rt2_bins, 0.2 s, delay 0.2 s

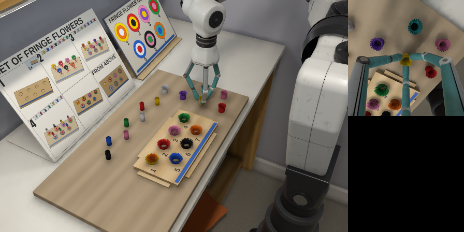R 387 -198 46, 0 0 -100, -100 -5 0, 17, tips 0 -15 199, 13 8 200, -13 7 200. Base. Camera 10 626 756, 38 -65 -66, -86 -51 0

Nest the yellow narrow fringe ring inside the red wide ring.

0 129 160 139 128 128 128 253 128 128 128 128 128 128 128 128 128 128 128 128
